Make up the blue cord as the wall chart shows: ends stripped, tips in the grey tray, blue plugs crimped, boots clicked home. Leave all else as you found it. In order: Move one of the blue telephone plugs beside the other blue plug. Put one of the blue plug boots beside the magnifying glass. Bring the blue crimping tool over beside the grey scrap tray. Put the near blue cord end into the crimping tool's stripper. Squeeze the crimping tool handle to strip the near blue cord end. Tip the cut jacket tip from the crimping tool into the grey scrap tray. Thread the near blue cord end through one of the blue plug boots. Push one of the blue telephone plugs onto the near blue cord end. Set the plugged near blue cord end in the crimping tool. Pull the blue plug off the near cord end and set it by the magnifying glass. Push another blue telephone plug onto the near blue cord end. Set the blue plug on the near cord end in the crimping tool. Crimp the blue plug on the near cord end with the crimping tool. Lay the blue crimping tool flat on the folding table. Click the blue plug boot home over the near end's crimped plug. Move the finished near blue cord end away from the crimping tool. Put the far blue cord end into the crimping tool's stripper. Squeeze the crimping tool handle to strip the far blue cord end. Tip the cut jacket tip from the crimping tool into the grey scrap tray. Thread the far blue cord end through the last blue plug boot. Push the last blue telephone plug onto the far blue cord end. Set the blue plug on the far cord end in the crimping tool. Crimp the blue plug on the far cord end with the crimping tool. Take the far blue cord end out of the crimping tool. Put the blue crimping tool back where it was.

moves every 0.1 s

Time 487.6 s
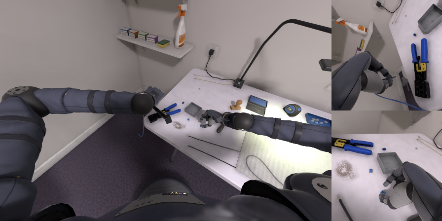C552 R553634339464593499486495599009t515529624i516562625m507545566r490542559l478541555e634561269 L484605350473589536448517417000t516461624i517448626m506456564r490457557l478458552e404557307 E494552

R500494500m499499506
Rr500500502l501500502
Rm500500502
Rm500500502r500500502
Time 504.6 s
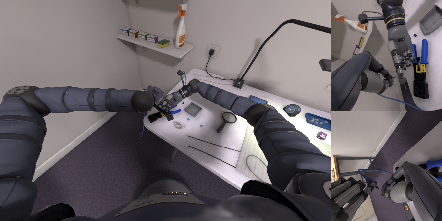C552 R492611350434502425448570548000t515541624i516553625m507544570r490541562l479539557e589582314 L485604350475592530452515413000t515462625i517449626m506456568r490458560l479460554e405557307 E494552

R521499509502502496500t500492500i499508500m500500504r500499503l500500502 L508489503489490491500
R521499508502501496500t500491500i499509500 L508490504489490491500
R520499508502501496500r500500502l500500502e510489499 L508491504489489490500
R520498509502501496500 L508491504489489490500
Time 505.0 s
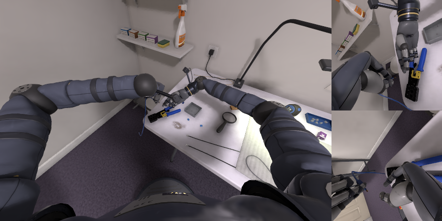C552 R501611354432508427453572551006t515532624i516562625m507544574r490540566l478539559e593579313 L489600351486598510468506405000t515462625i517449626m506456568r490458560l479460554e408557309 E494552

R520497509502501496500 L509492504489490491500
R520497508502501496500 L509493505489490491500
R521496507502501496500 L509494505489489490500
R520495507502501496500 L509494505489489490500
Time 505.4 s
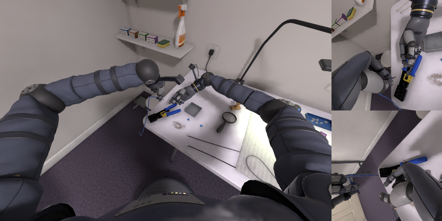C552 R510610358432515428458573554006t515531624i516562625m507544574r490540566l478539560e597575312 L494597353500600492484492402000t515462625i517449626m506456568r490458560l479460554e411558310 E494552

R520495507502501496500 L509495506489490491500
R520495507502501496500 L510496506490490491500
R520494507502501496500 L510497505490490490500e508501503
R519493507502501496500 L510498505489489490500e509502503
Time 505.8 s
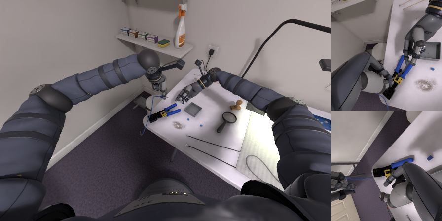C552 R518608361432521430464574557006t515531624i516562625m507544574r490540566l478539560e600572311 L499595354517596477497478403000t515462625i517449626m506456568r490458560l479460554e415559311 E494552

R519492507502501496500 L510497506489489490500
R519491507502501496500 L510499505489490491500
R519491506502501496500 L510499505489490491500
R518489506502501496500 L510500505489489490500
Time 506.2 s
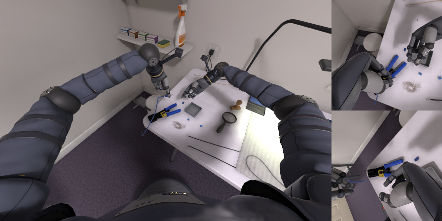C552 R527604364432527432470574560006t515531624i516562625m507544574r490540566l478539560e603568310 L504594357535587466508461408000t515462625i517449626m506456568r490458560l479460554e419562312 E494552

R517487506502501496500 L510500506490489490500
R515485506502501496500e505486500 L509500505490490491500
R511483505502501496500 L509501505489490491500
R504481504502502496500 L510501505489489490500
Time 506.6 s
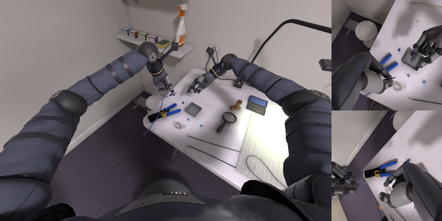C552 R532598366432533434475574563006t515531624i516562625m507544574r490540566l478539560e606563310 L509594359552575459515445418000t515462625i517449626m506456568r490458560l479460554e422565313 E494552

R494482502502501496500 L510502505489489490500
R486485501502501496500 L510501505489490490500
R480489499502501496500 L510502504489490490500
R481493499502501497500 L509502504490490491500
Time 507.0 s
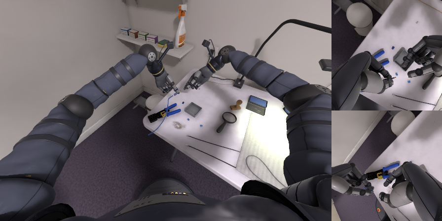C552 R526592367433539437481573566006t515531624i516562625m507544574r490540566l478539560e605559311 L514594361569559458518429431000t515462625i517449626m506456568r490458560l479460554e426570312 E494552

R488496499501501498500 L506502503494494495500
L502500501
hold
hold
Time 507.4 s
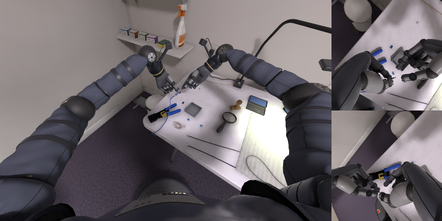C552 R524591367433541437482573566006t515531624i516562625m507544574r490540566l478539560e604558312 L515594361572555458518427434000t515462625i517449626m506456568r490458560l479460554e426571312 E494552

hold
hold
hold
hold
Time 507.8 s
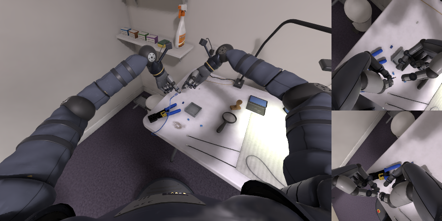C552 R524592367433540437482573566006t515531624i516562625m507544574r490540566l478539560e604558312 L515594361572555458518427434000t515462625i517449626m506456568r490458560l479460554e426571312 E494552

hold
hold
hold
hold
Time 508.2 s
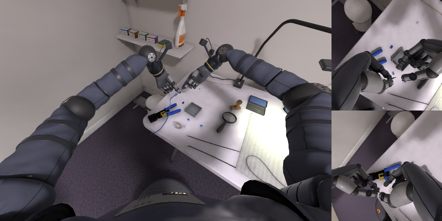C552 R524592367433540437482573566006t515531624i516562625m507544574r490540566l478539560e604558312 L515594361572555458518427434000t515462625i517449626m506456568r490458560l479460554e426571312 E494552

hold
hold
hold
hold
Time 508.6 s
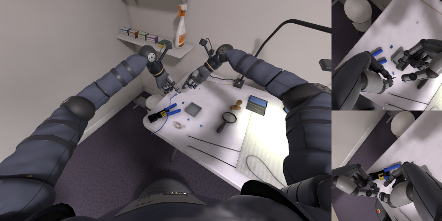C552 R524592367433540437482573566006t515531624i516562625m507544574r490540566l478539560e604558312 L515594361572555458518427434000t515462625i517449626m506456568r490458560l479460554e426571312 E494552

hold
hold
hold
hold
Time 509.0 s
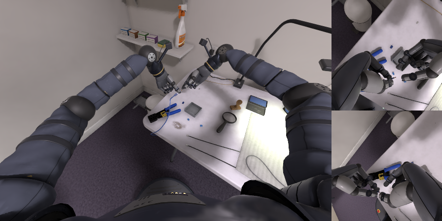C552 R524592367433540437482573566006t515531624i516562625m507544574r490540566l478539560e604558312 L515594361572555458518427434000t515462625i517449626m506456568r490458560l479460554e426571312 E494552

hold
Lt500492498
hold
hold
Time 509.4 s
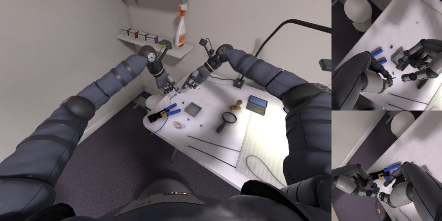C552 R524592367433540437482573566006t515531624i516562625m507544574r490540566l478539560e604558312 L515594361572555458518427434000t515461625i517448626m506456568r490458560l479460554e426571312 E494552

hold
hold
R495502494
R490504489
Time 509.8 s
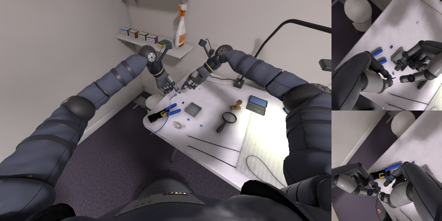C552 R523592365433540437482573566006t515531624i516562625m507544574r490540566l478539560e604558312 L515594361572555458518427434000t514461625i517448626m506456568r490458560l479460554e426571312 E494552

R491504490
R495502494
hold
hold
hold
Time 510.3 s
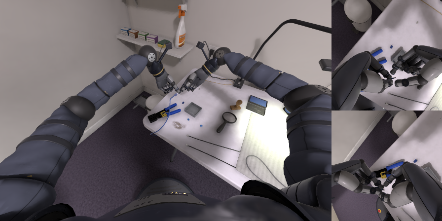C552 R521593363433540437482573566006t515531624i516562625m507544574r490540566l478539560e605559311 L515594361572555458518427434000t514461625i517448626m506456568r490458560l479460554e426571312 E494552

Rt500506500i500496500
hold
Rt500505500i500496500
Rt500505500i501496500
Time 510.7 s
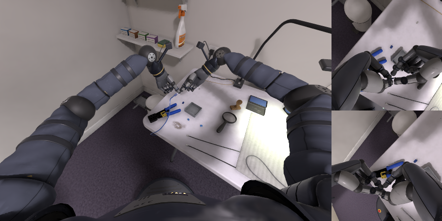C552 R521593363433540437482573566000t515537624i516558625m507544574r490540566l478539560e605559311 L515594361572555458518427434000t514461625i517448626m506456568r490458560l479460554e426571312 E494552

Rt500504500i501496500
Rt500505500i501496500
Rt500500499i500495500
Rt500499500i500494500
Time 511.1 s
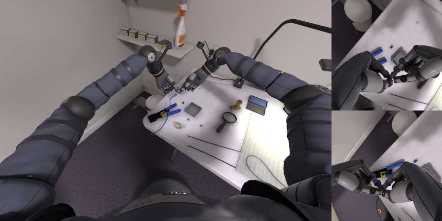C552 R521593363433540437482573566000t515539624i516555626m507544574r490540566l478539560e605559311 L515594361572555458518427434000t515461625i517448626m506456568r490458560l479460554e426571312 E494552

Rt500504499i500497499m500500499r500500499l501500499
Ri500498498m500500498r500500498l501500498
Rt500508499i500499499m500500497
Rr500500498l500500498
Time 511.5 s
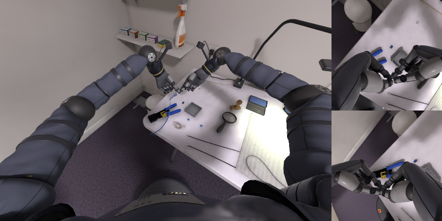C552 R521593363433541437482573566000t515540625i516552626m507544572r490540564l479539558e605559311 L515594361572555458518427434000t514461625i517448626m506456568r490458560l479460554e426571312 E494552

Ri500499499 Lt502493498
hold
hold
Rt501510497i501495498m500500499r500501499
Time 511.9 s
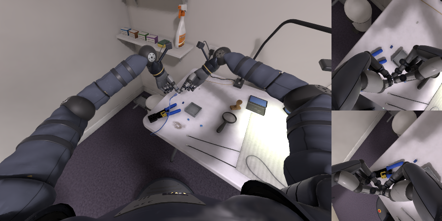C552 R521593363433540437482573566000t515540626i516552626m507544571r490540563l479540557e605559311 L515594361572555458518427434000t515461625i517448626m506456568r490458560l479460554e426571312 E494552

Rt502515495i502491496m500500497r500501498l500501498
Rt502517494i502489495r500500497
Ri502490495m500500497r499500497l501501498
Rm500500497r499500497l500501498
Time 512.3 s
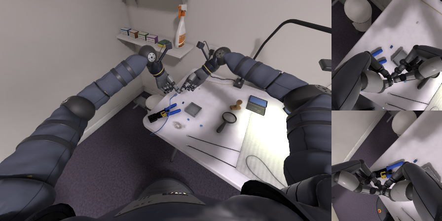C552 R521593363433541437482573566000t515542625i517553626m507544567r490541560l479541554e605559311 L515594361572555458518427434000t515461625i517448626m506456568r490458560l479460554e426571312 E494552

Rt502516494i502489495m500500497l500501498
Rt502514494m500500497r500501497l500500498
hold
Rt502512495m500501498l500500498
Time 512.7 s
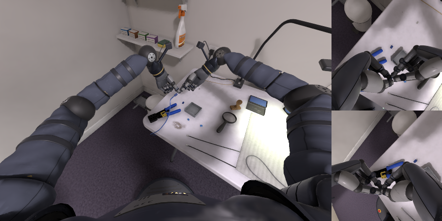C552 R521593363433540437482573566000t515543624i517554626m507544564r490542557l478541552e605559311 L515594361572555458518427434000t516461625i517448626m506456568r490458560l479460554e426571312 E494552

hold
R502501500r500501499l500501499
R505502500
R507503501
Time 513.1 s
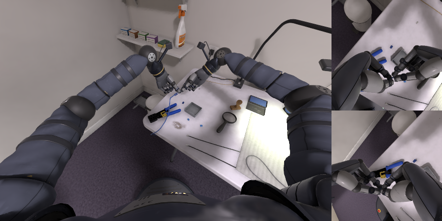C552 R522594363433540437482573566000t516543624i517554626m507545563r490543556l478542551e605559311 L515594361572555458518427434000t516462625i517448626m506456568r490458560l479460554e427571312 E494552

R507503501 Lt500492497
R505502501 Lt499491497i501505499r500500499
Lt499491497i501506498m500500499l500500499
Lt499495499i501506498r500500499
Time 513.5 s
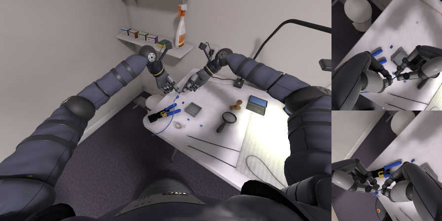C552 R524594363433540437482573566000t515543624i517554626m507545563r490543556l478542551e606559310 L515594361572555458518427434000t516458624i517449626m506456567r490458560l478460554e426571312 E494552

R500499500 Lt500494498i501508497m500500498r500500499
Lt500493498i502509497r500499498l500499499
Lt501491497i502510496m500499498r500499498l500499498
Lt501490497i502512496m500499498r500499498
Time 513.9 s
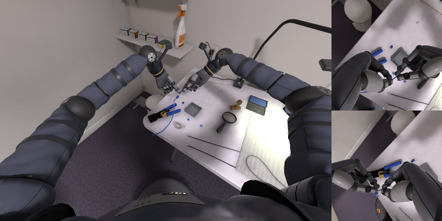C552 R524594363433540437482573566000t515543624i517554626m507545563r490543556l478542551e606559310 L515594361572555458518427434000t516459624i517449626m506455565r490458557l478459552e426571312 E494552

hold
Lm500500499r500499499
Lm500500499
Li501510496
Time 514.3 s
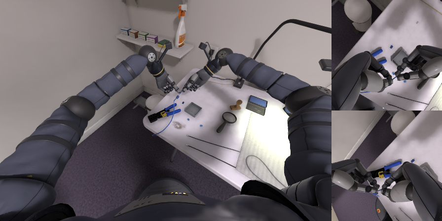C552 R524594363433540437482573566000t515543624i517554626m507545563r490543556l478542551e606559310 L515594361572555458518427434000t515459625i517449625m506455563r490457556l478459551e426571312 E494552

hold
Li502511496
Rt503513495
L499500498502496498500t500492497i501509497m500500501r500501500
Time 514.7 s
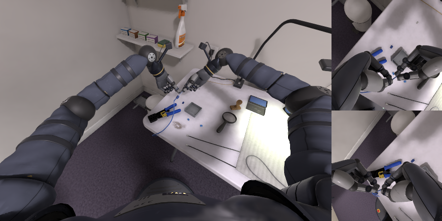C552 R524594363433540437482573566000t515543624i517554626m507545563r490543556l478542551e606559310 L515594361573555459518427434000t516458624i517448626m506455563r490457556l478459551e426571312 E494552

L498501496504489495500t500500499i500500499m500501505r500502504l501502502
L496502495506485493500t500508500i499489501m500499507r500503505l501502505
L496501494507484493500t500510500i499489500m500501509r500502508e477512489
L497501494507485493500m500502505
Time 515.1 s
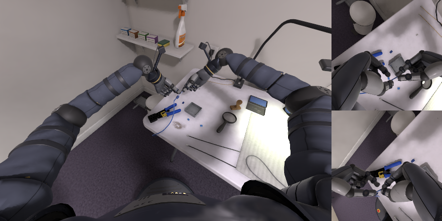C552 R524594363433540437482573566000t515543624i517554626m507545563r490543556l478542551e606559310 L514595360584551481526431432004t515466624i516439626m507456572r490460564l479461556e418577308 E494552

L498502494506485493500m500501504r500499503l500500502
L499502495506485493500r500500502
L499502495506485493500r500500501l500500502
L500502496505488495500
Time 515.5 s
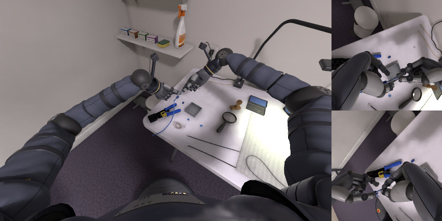C552 R524594363433540437482573566000t515543624i517554626m507545563r490543556l478542551e606559310 L514595359590542505534434433007t515469624i516437626m507456575r490460566l478461558e412583303 E494552

R500500500 L503502498l501500502
L506502499
L507503500
L505503500
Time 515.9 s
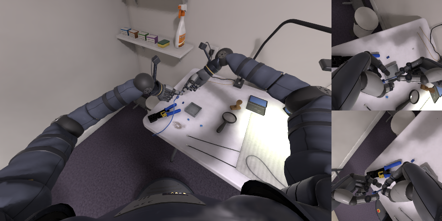C552 R524594363433540437482573566000t515543624i517554626m507545563r490543556l478542551e606559310 L516596358591541508535435433008t515469624i516437626m507456575r490460566l479461560e413585303 E494552

hold
L500500500500500499500
hold
L499500500
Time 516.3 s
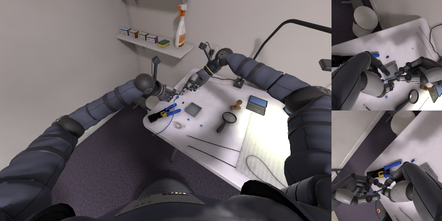C552 R524594363433540437482573566000t515543624i517554626m507545563r490543556l478542551e606559310 L517596359591541508535435433008t515469624i516437626m507456575r490460566l479461560e414586303 E494552

hold
hold
Rt504513495i501488495 Lt500496500i501506500
hold
Lt500496500i501507500
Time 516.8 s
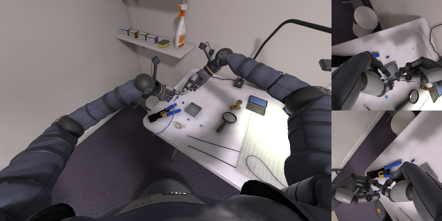C552 R524594363433540437482573566000t517543624i516554626m507545563r490543556l478542551e606559310 L516596359591541508535435433003t515466624i516441626m507456575r490460566l479461560e414586303 E494552

Lt499496500i500506500
Lt499496500i500506499
Lt500496500i500505499
Lt500496500i500502499
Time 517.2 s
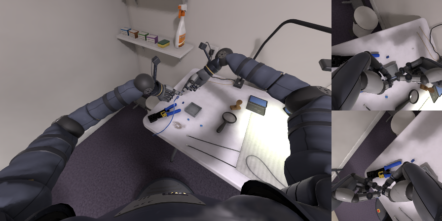C552 R524594363433540437482573566000t517543624i516554625m507545563r490543556l478542551e606559310 L516596359591541508535435433000t515462625i516447626m507456575r490460566l479461560e414586303 E494552

Rt501513495 Lt501497499i501505499m500500499l500500499
Lt501493497i502510496m500500497r500500497l500500498
Lt501491496i502512495l500500497
Li502511496m500500497r500500497
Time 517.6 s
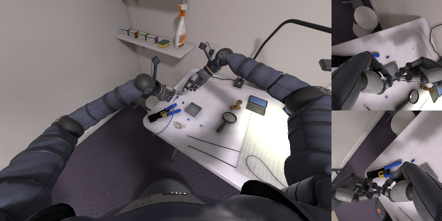C552 R524594363433540437482573566000t516543624i516554625m507545563r490543556l478542551e606559310 L516596359591541508535435433000t515461624i517448625m507456572r490460564l479461558e414586303 E494552

Lm500500497r500500497l501499497
Lm500500497r500500497
Lm500500497r500500497l501499498
Lm500500497r500500497l500500498
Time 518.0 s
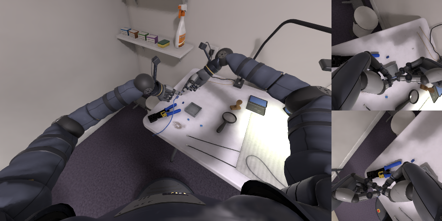C552 R524594363433540437482573566000t516543624i516554625m507545563r490543556l478542551e606559310 L516596359591541508535435433000t515461624i517448626m507456568r490460560l479460555e414586303 E494552

Rt501509497i501491497
Rt500503499i500497499 Lm500500497r500499497l500500498
Rt500499500i500501500
Rt501498500i500502500
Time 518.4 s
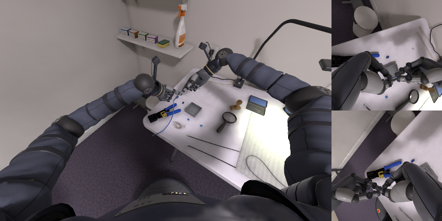C552 R524594363433540437482573566000t516542625i516555626m507545563r490543556l478542551e606559310 L516596359591541508535435433000t515461624i517448626m507456565r491459557l479460552e414586303 E494552

Rt501497500i500504500 Lm500499498r499499499l500499499
Rt500496500i499505500m500500501r500500501
Rt499490500i499507500m500501504r500497503l500499501
Rt499489499m500499507r500498506l501498505 Lr500498499l500499499
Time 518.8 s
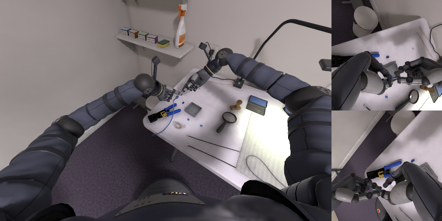C552 R524594363433540437482573566002t516535625i516560626m507545564r490542557l478542551e606559310 L516596359591541508535435433000t515461624i517449626m507455563r490458556l478459551e414586303 E494552

Rt499492499m500499504r500499504l501497505
Rt500498500m500498505r500500503l501499505
Rt500501501m500499504r500500502l500499504
Rr500500502l500500503
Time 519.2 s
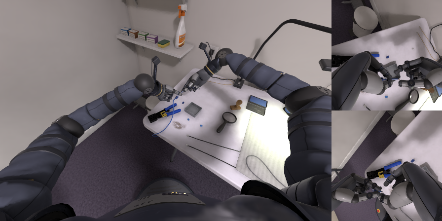C552 R524594363433540437482573566009t515529624i515563626m507543572r490540562l479539557e606559310 L516596358591541508535435433000t514461624i517449625m507455563r490457556l478458550e414586303 E494552

Rm499500502r500500502 Lt503491497
Rt500501500m499500502r500500502
Rr500500502l501500501
Rr500500502
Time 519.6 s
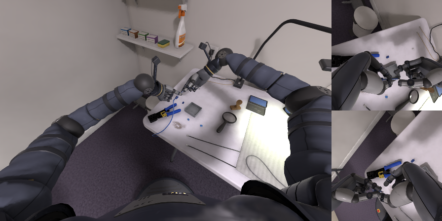C552 R524594363433540437482573566008t515530625i515563626m506543574r490540565l479539559e606559310 L516596358591541508535435433000t515461624i517449625m507455563r490457556l478458550e414586303 E494552

R502499502
R508495508e497494504
R512493512
R508495508
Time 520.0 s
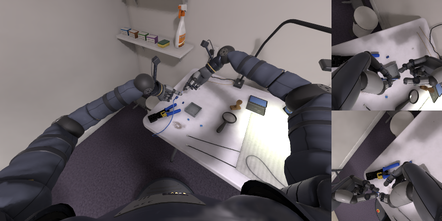C552 R527593366433541437482573566008t515530625i515563626m506543574r490540566l479539560e605558311 L516596359591541508535435433000t515461624i517449625m507455563r490457556l478458550e414586303 E494552

hold
hold
R503499504504493501500
R508499507509487503500
